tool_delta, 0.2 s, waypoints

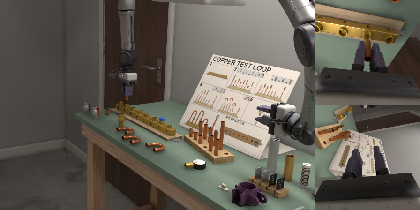R 354 353 1257, -57 1 82, 0 -100 1, 27. L -127 471 1950, 0 100 0, -57 0 82, 14. Base. Camera 586, 1 26 97, 100 -5 0

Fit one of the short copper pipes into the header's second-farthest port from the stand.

R500500500499500500500 L498499528500500500487 B500500500
